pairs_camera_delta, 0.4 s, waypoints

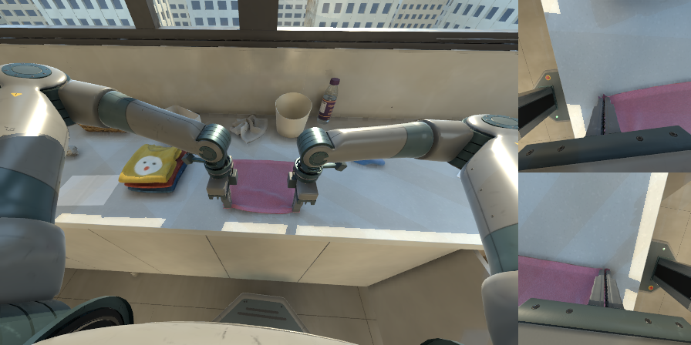R 125 116 585, 0 67 74, -5 74 -67, 4. L -108 106 595, 0 67 74, 5 -74 67, 3. Base. Head 6 48. Camera 527, 0 -67 -74

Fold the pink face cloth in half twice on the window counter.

R: position x=+1 y=-18 z=-5 rotation rx=+0.0 ry=+0.2 rz=+0.1 grip=+1 | L: position x=+0 y=-18 z=-5 rotation rx=+0.2 ry=-0.1 rz=+0.0 grip=+1 | base forward=+0 left=+0 turn_left=+0.0
